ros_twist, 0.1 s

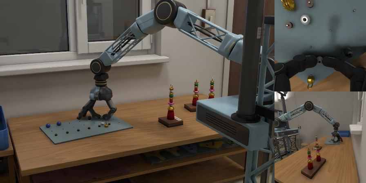R 795 398 14, 0 1 -100, 59 81 1, 10, tips 0 -19 158, 30 113 166, 0 14 159, -30 108 169. Base. Camera -875 940 629, 88 -39 -26, -41 -91 0

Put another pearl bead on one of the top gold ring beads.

twist: {linear: {x: 0.001, y: -0.001, z: 0.060}, angular: {x: 0.00, y: 0.00, z: 0.00}}
gripper: {position: 0.000}
thumb: {thumb_x: 0.000, thumb_y: 0.000, thumb_z: 0.000}
index: {index_x: 0.000, index_y: -0.010, index_z: 0.006}
middle: {middle_x: 0.000, middle_y: 0.000, middle_z: 0.000}
ring: {ring_x: 0.000, ring_y: -0.024, ring_z: 0.009}
cmd_vel: {linear: {x: 0.000, y: 0.000}, angular: {z: 0.00}}
